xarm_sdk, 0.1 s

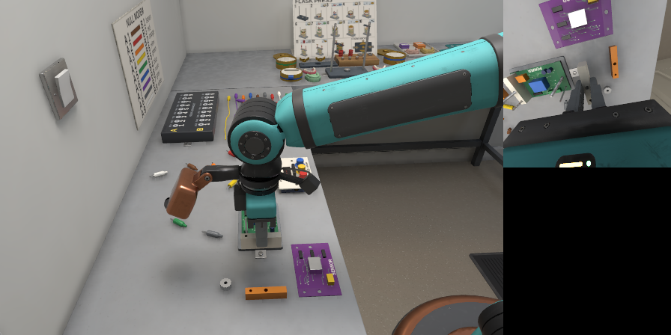R 592 121 889, 0 0 -100, -37 93 0, 13. Base. Camera 422 576 1372, 31 -77 -56, -94 -35 -4
arm.set_servo_cartesian([591.8, 121.0, 888.8, -180.0, -0.1, -158.2])
arm.set_gripper_position(101)
base.move(0.0, 0.0, 0.0)

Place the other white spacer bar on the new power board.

arm.set_servo_cartesian([608.1, 81.6, 931.7, -179.9, -0.2, -158.2])
arm.set_gripper_position(69)
base.move(-0.1, -0.1, 0.0)
